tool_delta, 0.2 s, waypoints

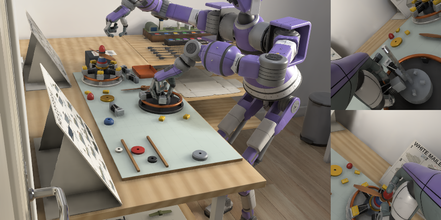R -190 461 1699, 0 100 -1, -88 0 -47, 12, tips 17 28 107, 18 66 108, 7 44 74, -10 40 66. L 22 602 1405, -4 100 0, 100 4 5, 20, tips 15 -29 124, 23 -64 126, 6 -64 125, -10 -42 57. Base. Camera 675, 2 43 90, 100 -6 0

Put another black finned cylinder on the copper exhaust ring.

R500500500t500500500i500500500m500500500r500500500 L500500505501500500485t504466485i498519493m500516492r500500501 B500500500
